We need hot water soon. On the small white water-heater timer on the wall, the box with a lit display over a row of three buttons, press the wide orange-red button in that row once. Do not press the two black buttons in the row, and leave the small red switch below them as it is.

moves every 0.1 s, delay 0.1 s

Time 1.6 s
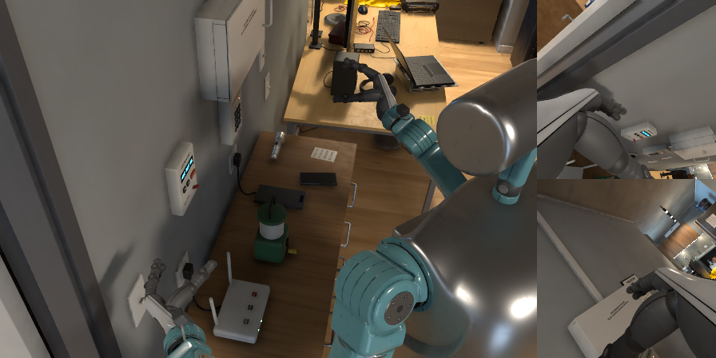C540 R543657524404491526527469591096t515488623i521606624m504606625e632721475 L462682402528489596588462470096t515512623i521394624m504394625e526726345

hold
Lt507496501i500497499m500499500
Lt537474501i501491496m500491499
Lt557443487i503475486m500478495
Lt549419466i505470479m500462483
Lt509414453i504473478m500465480
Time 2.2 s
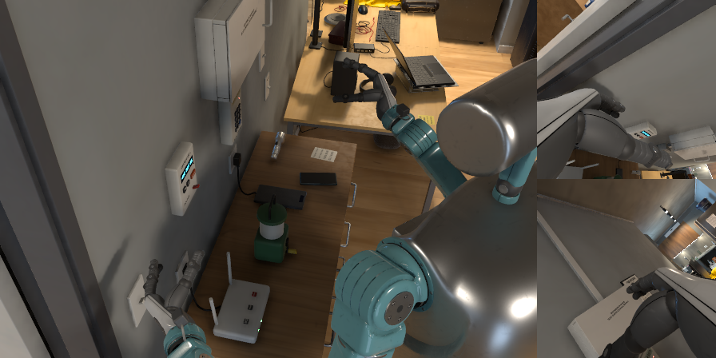C540 R543657524404491526527469591096t515488623i521606624m504606625e632721475 L462682402528489596588462470081t566474619i523378616m504377622e526726345

Lt485440464m500479484
Lt480469481i501495495m500492492
Li501497497m500500499
Lt495503506i502506505m500529517
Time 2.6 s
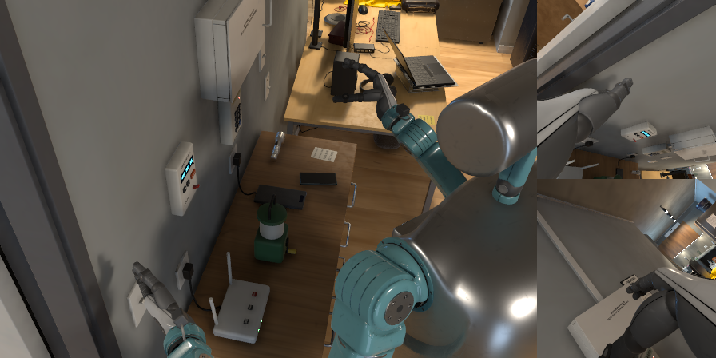C540 R543657524404491526527469591096t515488623i521606624m504606625e632721475 L462682402528489596588462471029t562400576i526361603m504350606e526726345

Lt491511514i502518513m501583513
Lt483518516i502525517m501604471
Lt477516511m501572442
Lt483511504
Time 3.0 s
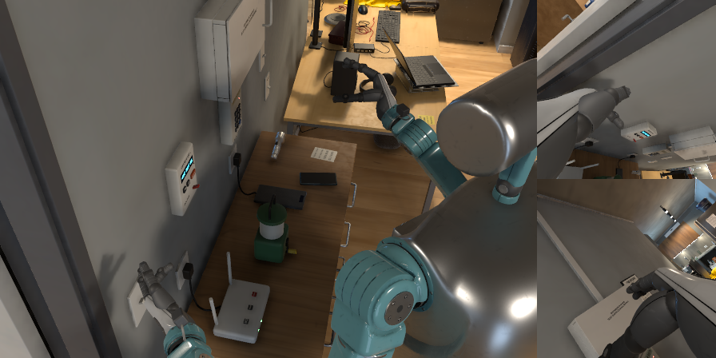C540 R543657524404491526527469591096t515488623i521606624m504606625e632721475 L462682402528489596588462471000t546413592i529381617m505451602e526726345

Lt491506502i500506503
Lt498502500m500500493
Lt500503501i500503501m500499495
Lt500502500e502496489
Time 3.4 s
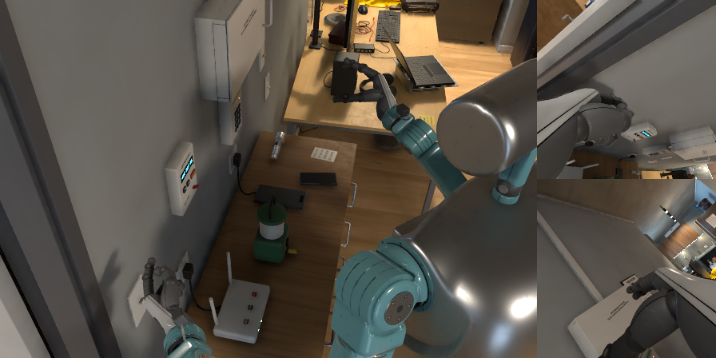C540 R543657524404491526527469591096t515488623i521606624m504606625e632721475 L462682402528489596588462471000t533420594i529389621m505460567e526726345

Lt500502500e506489472
Lm500500499e507482462
Le506479461
Le505476462
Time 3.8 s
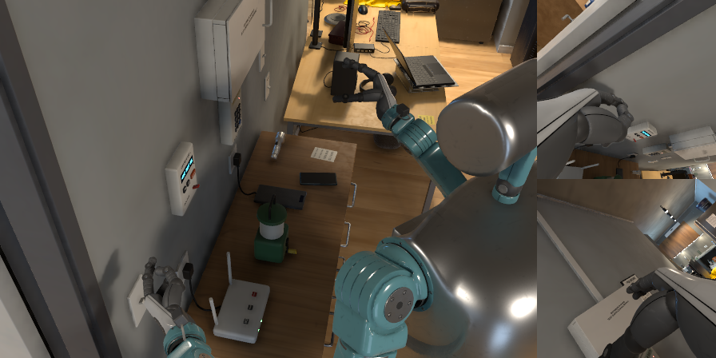C540 R543657524404491526527469591096t515488623i521606624m504606625e632721475 L462682402528490596588462471000t533422594i529390621m505460564e529720331

Le504474464
Le502471467
Le501470469
L500500500e499469472
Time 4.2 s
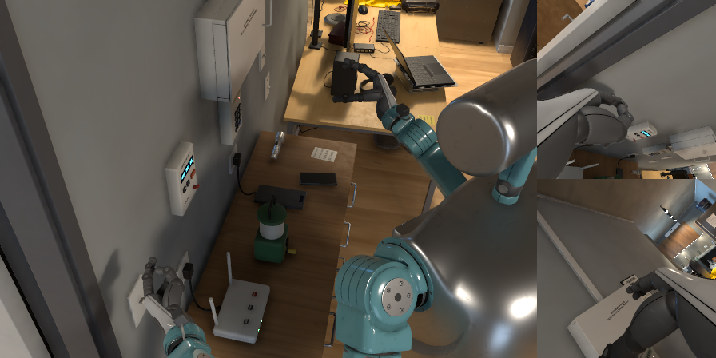C540 R543657524404491526527469591096t515488623i521606624m504606625e632721475 L462682402528490596588462471000t533422594i529390621m505460564e530708316

Le498469475
L501502505502500499500e497478485
L502504512505500497500
L504508523509500493500
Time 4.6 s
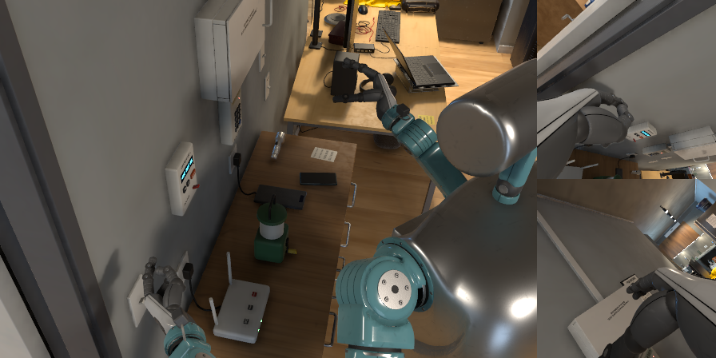C540 R543657524404491526527469591096t515488623i521606624m504606625e632721475 L463682403527487595587462470000t533422594i529390621m505460564e528699310

L506512534512499490500
L508514540514499488500
L509514542514498487500
L509514543513496486500e482507512
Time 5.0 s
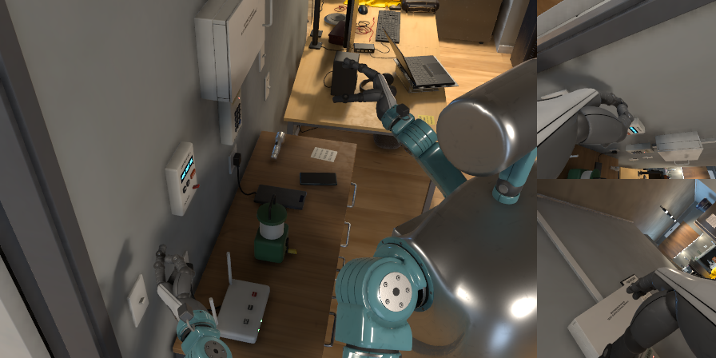C540 R543657524404491526527469591096t515488623i521606624m504606625e632721475 L465686418523466591582456463000t533422594i529390621m505460564e526707317

L510512545512495486500e460487503
L511512545511495485500e437471504
L511513544510494485500
L508517544507491484500
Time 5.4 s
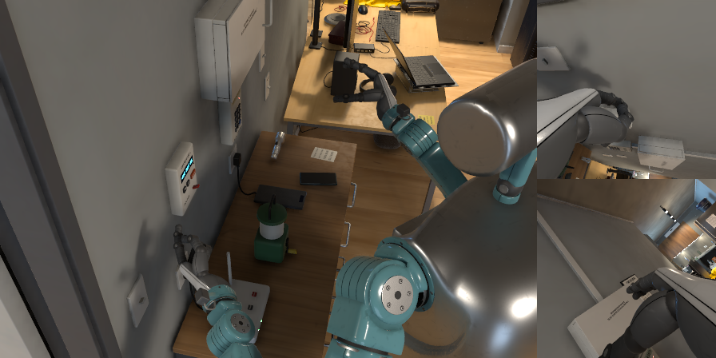C540 R544657524404491526527469591096t515488623i521606624m504606625e632721475 L469690437508446584574446459000t533422594i529390621m505460564e505701321

L509515545506490485500
L511513547504489485500
L511512548502489485500
L510511549501489486500
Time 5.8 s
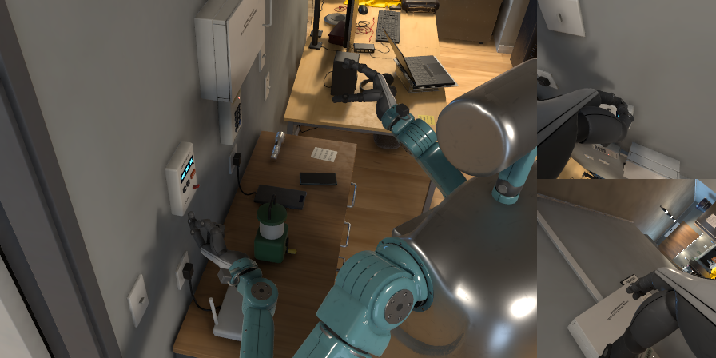C540 R543657524404491526527469591096t515488623i521606624m504606625e632721475 L472696456483440578567435464000t533422594i529390621m505460564e499715344

L509510550500488487500
L509509550498488487500
L508509550496487487500
L506510550494487488500
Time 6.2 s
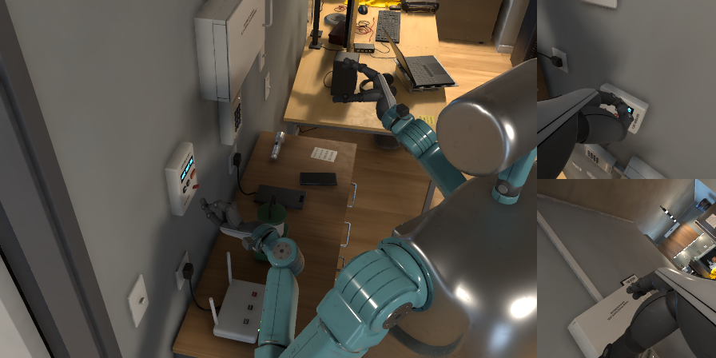C540 R543657524404491526527469591096t515488623i521606624m504606625e632721475 L474700477458446573558422476000t533422594i529390621m505460564e509726374

L505510550493488489500e520496570
L502510551491489491500e515487567
L500511552489490492500e515480565
L499512549488493493500e514476557
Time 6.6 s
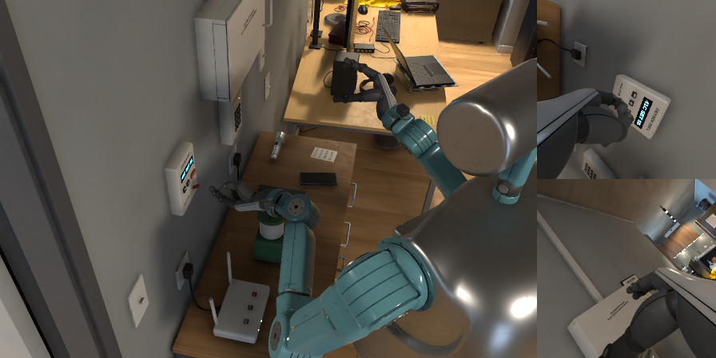C540 R543657524404491526527469591096t515488623i521606624m504606625e632721475 L475705499438461569549413495000t533422594i529390621m505460564e517721403

L498512544489496495500e507473547
L496510533491499496500e497474534
L495507522494500498500e491479521
L495504511497500499500e492487511
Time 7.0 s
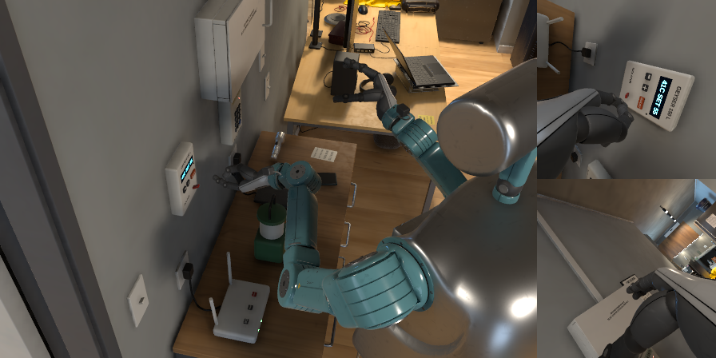C540 R544657524404491526527469591096t515488623i521606624m504606625e632721475 L474710516433475570543410510000t533422594i529390621m505460564e517711419

hold
L499501500
hold
hold
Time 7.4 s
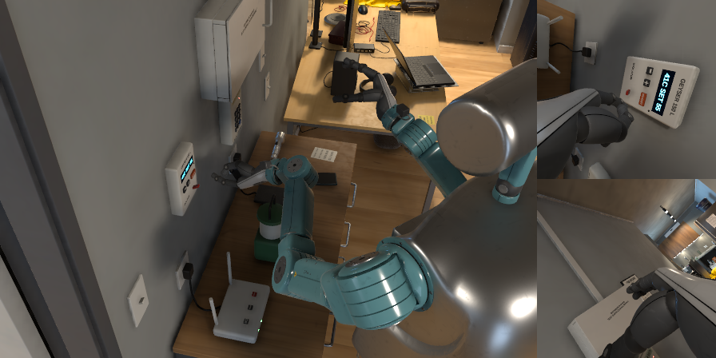C540 R544657524404491526527469591096t515488623i521606624m504606625e632721475 L473711518432477570543410511000t533422594i529390621m505460564e516710420

hold
L492499500
L485498499
L480498499
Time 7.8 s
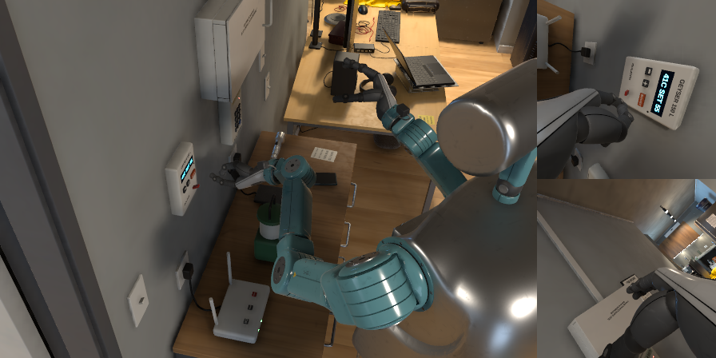C540 R544657524404491526527469591096t515488623i521606624m504606625e632721475 L470710518432477570543410511000t533422594i529390621m505460564e515709420

L480499500
L482499502
L485500502
L488500502
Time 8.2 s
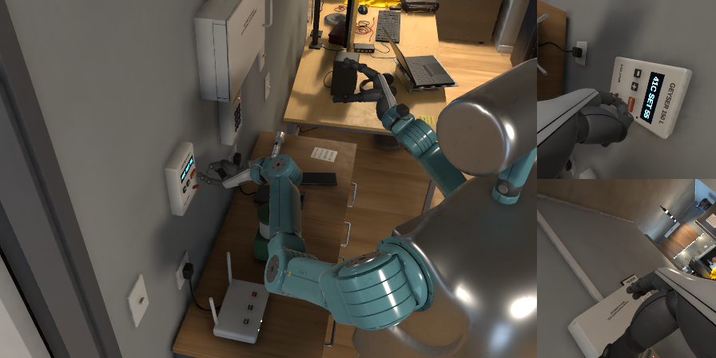C540 R543657524404491526527469591096t515488623i521606624m504606625e632721475 L462710518432477570543410511000t533422594i529390621m505460564e512707420

L490500502
hold
L494500502
L495500502
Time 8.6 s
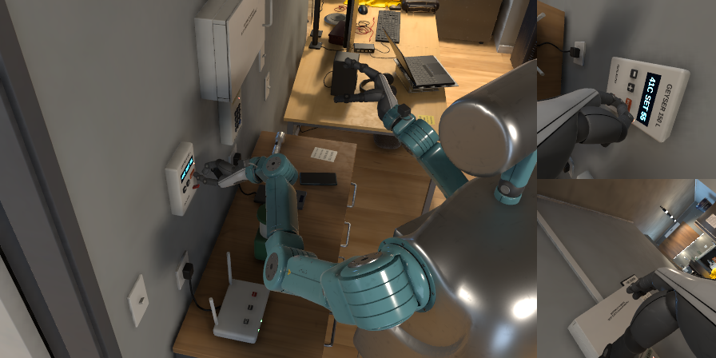C540 R544657524404491526527469591096t515488623i521606624m504606625e632721475 L461710518432478570542410512000t533422594i528390621m505460564e511706421

hold
L496500501500501501500
L504500500i502499500
L513500497
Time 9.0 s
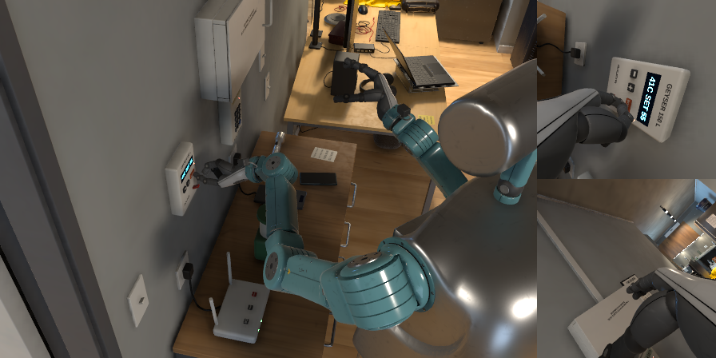C540 R544657524404491526527469591096t515488623i521606624m504606625e632721475 L461710518432478570542410512000t533422594i528390621m505460564e512707421

L526500490e505513489
L536500482i500501500e508518484
L541500475e511521481
L540500472i499500500e513521479
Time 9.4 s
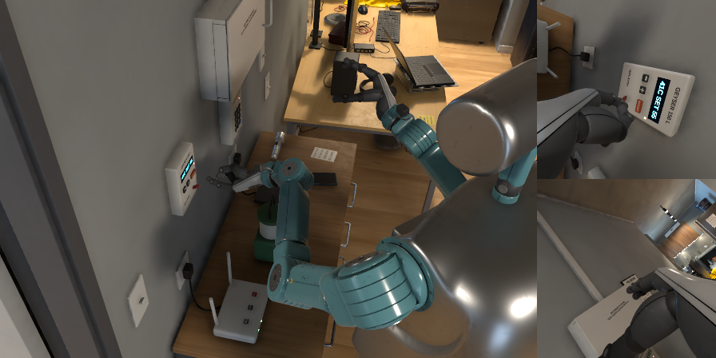C540 R544657524404491526527469591096t515488623i521606624m504606625e632721475 L475710511433478570542410512000t533422594i530391622m505460564e515714415

L536500473e512518481
L530500478
L518500487
hold
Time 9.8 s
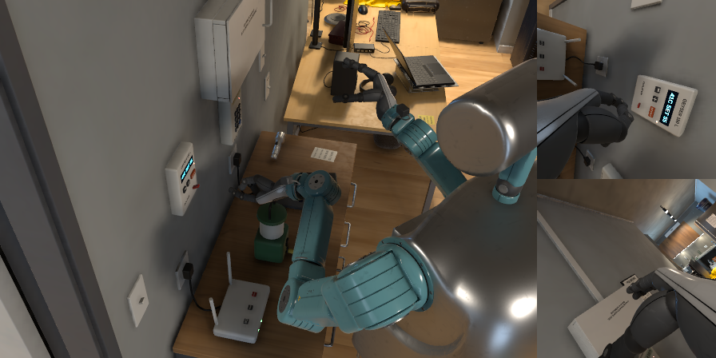C540 R543657524404491526527469591096t515488623i521606624m504606625e632721475 L487710502433477571542410512000t533422594i529390621m505460564e520720408

hold
hold
hold
hold
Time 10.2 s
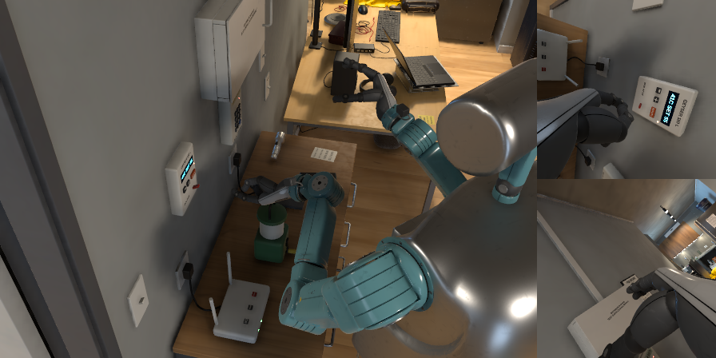C540 R543657524404491526527469591096t515488623i521606624m504606625e632721475 L487710502433477570543410512000t533422594i529390621m505460564e520720408

hold
L500500500
hold
hold
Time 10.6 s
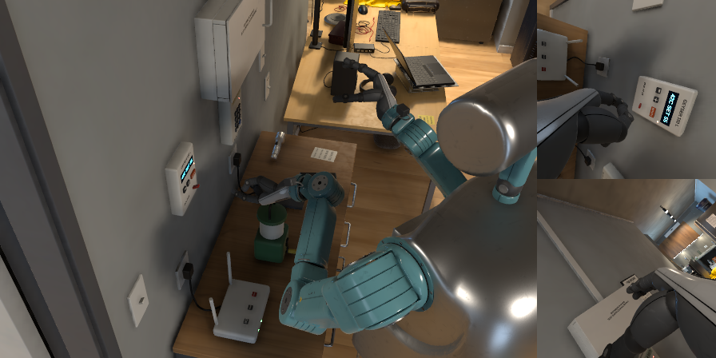C540 R543657524404491526527469591096t515488623i521606624m504606625e632721475 L487710502433477570543410512000t533422594i529390621m505460564e520720408

hold
hold
hold
hold
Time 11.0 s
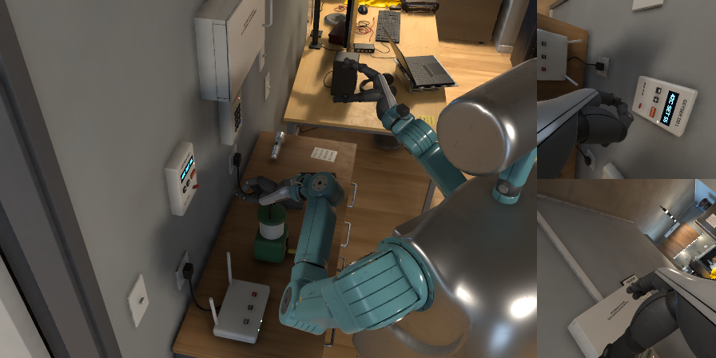C540 R543657524404491526527469591096t515488623i521606624m504606625e632721475 L487710502433477570543410512000t533422594i529390621m505460564e520720408

done
